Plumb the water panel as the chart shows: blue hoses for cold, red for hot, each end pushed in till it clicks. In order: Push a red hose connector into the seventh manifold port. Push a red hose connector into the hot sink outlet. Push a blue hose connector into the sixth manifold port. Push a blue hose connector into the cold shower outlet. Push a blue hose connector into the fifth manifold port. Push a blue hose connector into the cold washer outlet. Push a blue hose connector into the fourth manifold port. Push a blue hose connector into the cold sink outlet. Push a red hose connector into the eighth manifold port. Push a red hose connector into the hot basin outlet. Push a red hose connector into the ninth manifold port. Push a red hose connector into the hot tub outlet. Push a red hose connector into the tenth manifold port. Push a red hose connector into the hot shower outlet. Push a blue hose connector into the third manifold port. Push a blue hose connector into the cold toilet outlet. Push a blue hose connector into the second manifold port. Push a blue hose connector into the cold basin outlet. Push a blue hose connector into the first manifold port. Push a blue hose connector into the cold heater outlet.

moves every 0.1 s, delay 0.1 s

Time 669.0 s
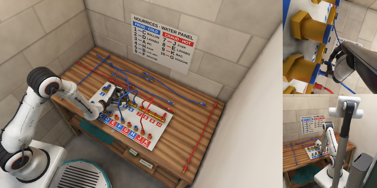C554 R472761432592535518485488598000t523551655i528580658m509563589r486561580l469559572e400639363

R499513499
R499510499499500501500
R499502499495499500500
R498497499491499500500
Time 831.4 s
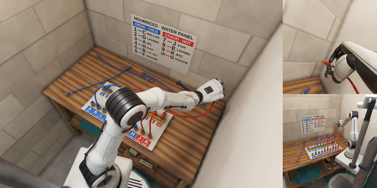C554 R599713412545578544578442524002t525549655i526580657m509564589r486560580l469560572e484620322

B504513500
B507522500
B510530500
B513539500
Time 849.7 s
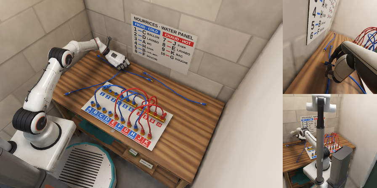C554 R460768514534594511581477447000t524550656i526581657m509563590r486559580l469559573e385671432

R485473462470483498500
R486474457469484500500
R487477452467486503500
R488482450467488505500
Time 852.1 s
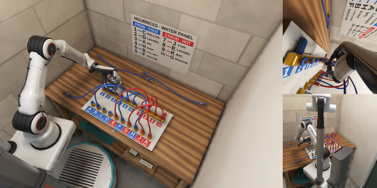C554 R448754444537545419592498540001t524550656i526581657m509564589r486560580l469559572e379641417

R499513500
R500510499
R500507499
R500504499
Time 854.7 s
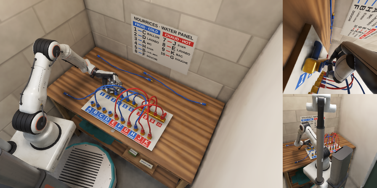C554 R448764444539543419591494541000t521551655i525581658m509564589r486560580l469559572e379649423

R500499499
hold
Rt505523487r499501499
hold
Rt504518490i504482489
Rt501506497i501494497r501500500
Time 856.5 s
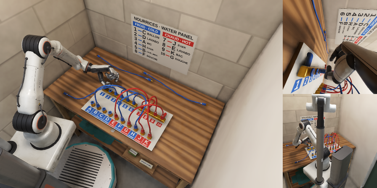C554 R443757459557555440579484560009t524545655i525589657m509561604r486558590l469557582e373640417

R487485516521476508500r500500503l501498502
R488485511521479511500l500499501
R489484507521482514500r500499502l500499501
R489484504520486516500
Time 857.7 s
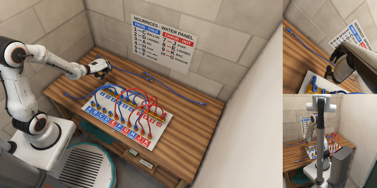C554 R431746473536592518554464576009t524545655i525589657m508561605r486557594l469555585e372614378

hold
B497503500
B489512500
B478523500
B469532500
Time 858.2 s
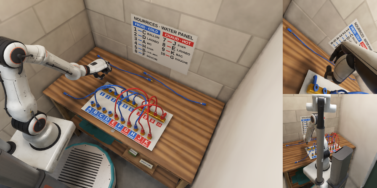C554 R429746472535592518554465576009t524545655i525589657m508561605r486557594l469555585e369614376

B465536500
B466535500
B472530500
B481520500
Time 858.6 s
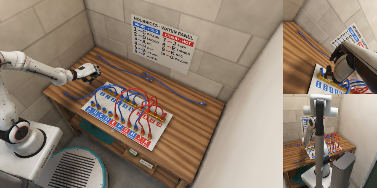C554 R410745461536592518554464576009t524545655i525589657m508561605r486557594l469555585e352614366

B492508500
hold
hold
hold
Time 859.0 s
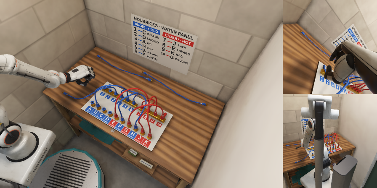C554 R405746458536592518554464576009t524545655i525589657m508561605r486557594l469555585e345614362

hold
hold
hold
R498499500502499502500
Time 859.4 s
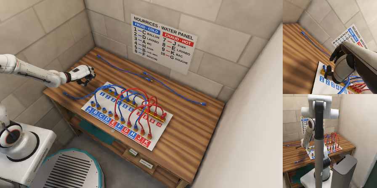C554 R405746458536592518554464576009t524545655i525589657m508561605r486557594l469555585e346614362

R496500501503499505500
R492502503505498509500
R488504505506497512500
R484508504506496515500
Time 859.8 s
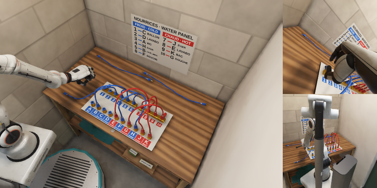C554 R402746459529593522555465576009t524545655i525589657m508561605r486557594l469555585e346614361

R480512503505496517500
R478516500503495518500
R475519498502495518500
R472522493500495517500
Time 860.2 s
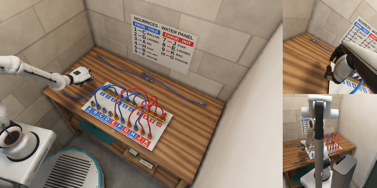C554 R393752461504596529558474577009t524545655i525589657m508561605r486557594l469555585e349614362

R469522490499494517500
R467521485497493518500
R465521481496492518500
R465520479495492516500
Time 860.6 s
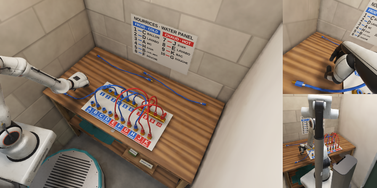C554 R378761457478594526555490583009t524545655i525589657m508561605r486557594l469555585e352616366

R465519479495493515500
R471516484496495512500
R477514489497496508500
R485509495498498505500
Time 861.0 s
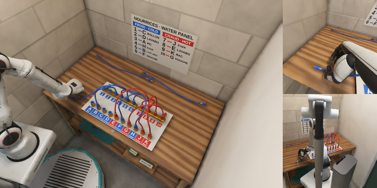C554 R363769448457589516548507588009t524545655i525589657m508561605r486557594l469555585e356619369

R492506499499499502500
R496503501
hold
hold
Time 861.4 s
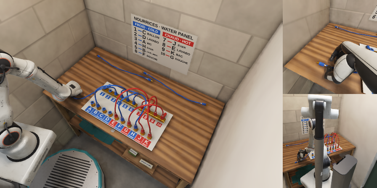C554 R358772447453587514546510588009t524545655i525589657m508561605r486557594l469555585e357620372

hold
R497501501
R494504502
R490508505
R488511507500501501500
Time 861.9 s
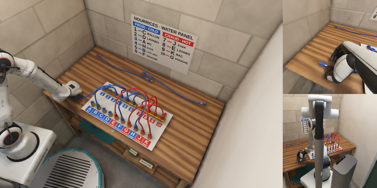C554 R357773448453587514546510588009t524545655i525589657m508561605r486557594l469555585e357621373

R487513506
R490512504
R494508502
R497505501501500500500
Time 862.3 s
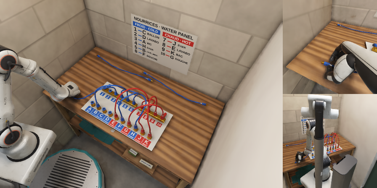C554 R352779451453587514546511588009t524545655i525589657m508561605r486557594l469555585e357624380

hold
hold
hold
hold
Rt500505500i500494500
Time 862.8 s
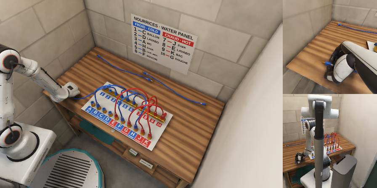C554 R351780451453587514546511588009t524545655i525589657m508561605r486557594l469555585e357625382

R501500499
Ri501494500
R501499499t500503499i501494499
Ri501494499
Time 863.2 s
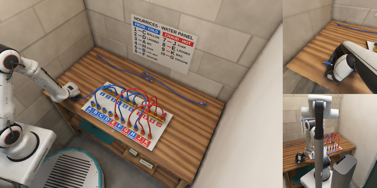C554 R351780451453587514546511588002t524549655i525584657m508561605r486557594l469555585e357625382

Rt500503500i500494500
Rt501503498i501495497m500501500r500500499l501501499
Rt502512493i502488492m500500496r500501496l501501497
Rt503521488i504481487m500500495r500500496l501501496
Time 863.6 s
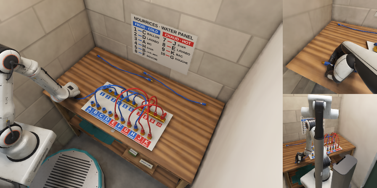C554 R352780451453587514546511588000t524549655i526581657m509562605r486557593l470556584e357625381

Rt504523487i505479487m500500495r500500496l501501496
Rt504525487i505478487m500500495r500500496l501501496
R500496499m500500496r500500496l501501497
R500492500m500500496r500501496l500501497
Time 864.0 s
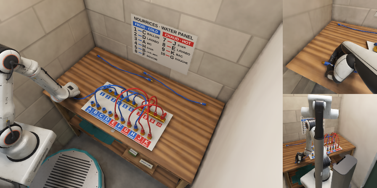C554 R352780451453587514546511588000t524549655i526580657m509562598r486557587l470557579e357625382

R501488503501500498500t504525486m500500496r500501496l500501497
R503486506501500495500m500500496r500501496l500501497
R506485509501500491500m500500496r500501496l500501497
R509486511502500487500
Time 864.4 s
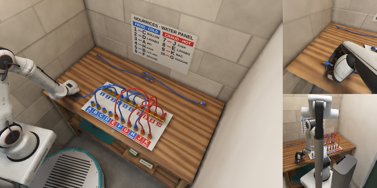C554 R353775453457589515547507588000t524549656i526580657m509562592r486558583l470558575e354622378

R511487512502500484500m500502498r499502498l500501498
R513489511501499482500
R515490508501499480500
R518491504500499479500m500501499r500502499
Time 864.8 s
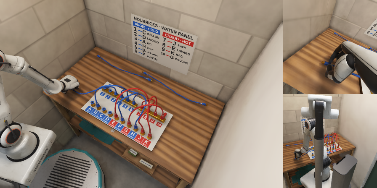C554 R359770459480596518546493589001t524549656i526580657m509563590r486560580l469560572e348619374

R521493499499499479500
R524494497498500478500
R526495494495501478500
R528496491493502477500
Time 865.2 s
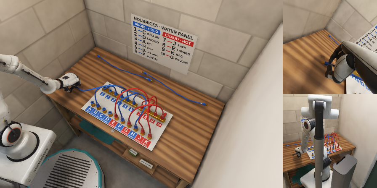C554 R370767458511598516541481589002t524549656i526580657m509564589r486561579l469560572e344618373

R530495487492503476500
R533495482489505475500
R534493477486507475500
R534490472484509475500
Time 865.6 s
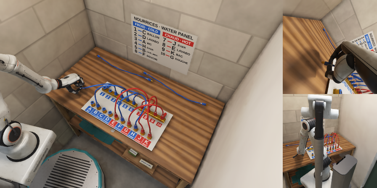C554 R386765452544590502539479590002t524549656i526580657m509564589r486561579l469560572e342618375

R532486468482511476500
R530482465480514478500
R527480466480516481500
R523481469481516484500
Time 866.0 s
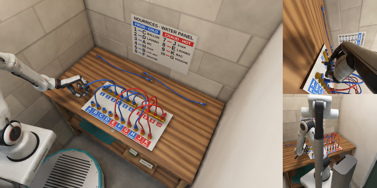C554 R401757437567568471549488586001t524549655i526580657m509564589r486561579l469560572e340620379

R517486475484513487500
R512493482488510491500
R509499488492506495500
R507503493496503497500
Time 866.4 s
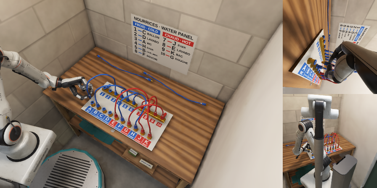C554 R408751426569550448562496578001t524549656i526580657m509564589r486561579l469560572e340624384

R504503496
hold
hold
hold
R499503499500500501500
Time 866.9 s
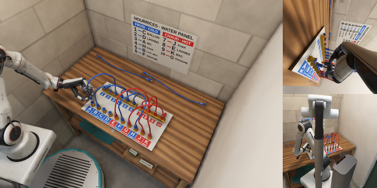C554 R409752425569548446563496578002t524549656i526580657m509564589r486561579l469560572e341626387

R499507499
R499510500499500502500t505526485i505479487
R499512500499500502500
R499511499500500502500
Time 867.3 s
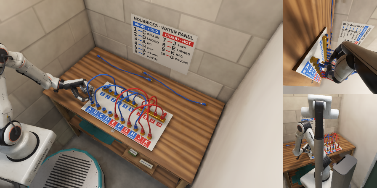C554 R408756425568549445563498578001t524550655i526580657m509564589r486561579l469560572e341627389

R500510499
R500506499
R500504499
hold
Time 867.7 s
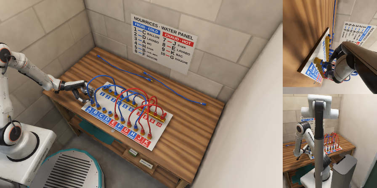C554 R408760425568549445563499577001t524550655i526581657m509564589r486561579l469560572e341629392

hold
hold
R500503498501500499500
R500506498503500498500
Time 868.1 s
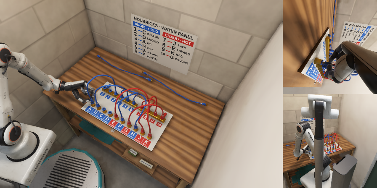C554 R408760425568549446563498577001t524550655i526581657m509564589r486561579l469560572e341629392

R499509498505500496500
R499510498507500495500
R499512498506500496500
R500513497503500497500t506523487i505477485
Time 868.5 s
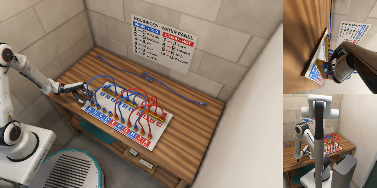C554 R408762425571550450563488577001t521551655i525581658m509564589r486561579l469560572e341632395

R500512497
R501508498499500501500
R500502499496500504500
R500498499493500506500
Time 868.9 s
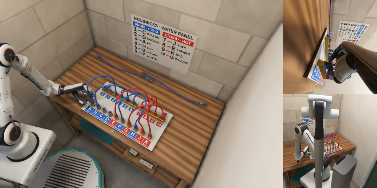C554 R408764425572549450562487577001t519551654i526582658m509564589r486561579l469560572e341634398

R500497499495500505500
R500498500498500502500
hold
hold
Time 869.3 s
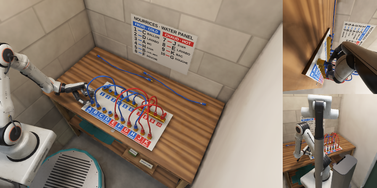C554 R408764425569550447563496578001t521550655i526581658m509564589r486561579l469560572e341632395

R500499499t503512494i502488493
R500500499t500500499i500499500
R499500500t500499500i500501500
Rt500498500i500502500
R498498501t500497500i500503500
R496496502t501495500i499506500m500499505r500498503l501498503
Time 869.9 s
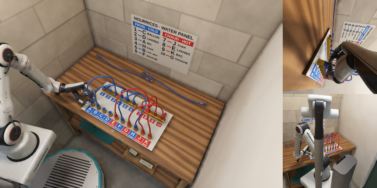C554 R408764425569550447563495578002t521549655i526582658m509564589r486561579l469560572e341632395

R493493506501500501500t502496500i499506499m500498510r500496505l500498505
R492491510502498502500t503498500m500497511r500497509l501497508
R491493518506495505500m500500508r500499507
R491496526511492509500m500500506r500500506l500500504
